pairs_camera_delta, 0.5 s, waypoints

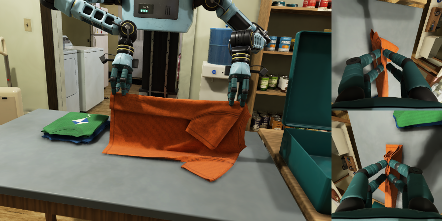R -164 -67 876, -12 99 -10, 11 12 99, 1, tips 18 -5 131, 19 12 131, -19 9 131, -19 -8 132. L 239 -26 827, -12 99 -11, -11 -12 -99, 0, tips 19 -1 130, 19 -17 130, -19 -10 131, -19 6 132. Base. Camera 413, 6 -95 -30

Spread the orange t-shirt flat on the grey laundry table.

R: position x=+4 y=+37 z=+76 rotation rx=-3.0 ry=-0.3 rz=+0.4 grip=-1 thumb thumb_x=+0 thumb_y=+30 thumb_z=-21 index index_x=+0 index_y=-43 index_z=-33 middle middle_x=+0 middle_y=-42 middle_z=-35 ring ring_x=+0 ring_y=+42 ring_z=-36 | L: position x=+5 y=+37 z=+76 rotation rx=-2.8 ry=-0.3 rz=+0.4 grip=-1 thumb thumb_x=+0 thumb_y=-27 thumb_z=-21 index index_x=+0 index_y=+40 index_z=-26 middle middle_x=+0 middle_y=+44 middle_z=-35 ring ring_x=+0 ring_y=-41 ring_z=-36 | base forward=+0 left=+0 turn_left=+0.0
